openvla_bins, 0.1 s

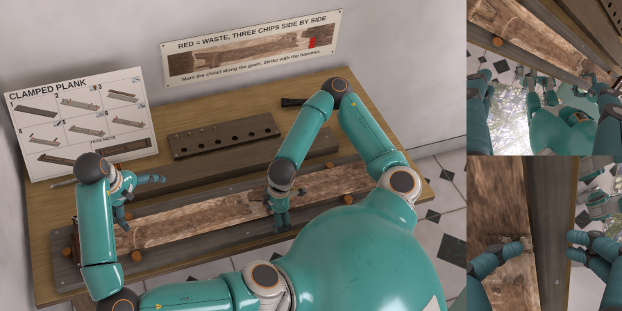R 123 185 1615, -2 60 80, 30 77 -57, 50, tips 0 -34 132, 12 34 134, -12 33 134. L -228 116 1355, 32 37 87, 63 -77 10, 126, tips 0 75 145, 12 -74 147, -12 -75 147. Base. Camera 1376, 0 -64 -77

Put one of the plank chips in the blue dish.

127 127 129 128 128 128 91 128 128 128 128 128 128 128 128 128 128 128 128 128 128 128 255 128 128 128 128 128 128 128 128 128 128 128 128
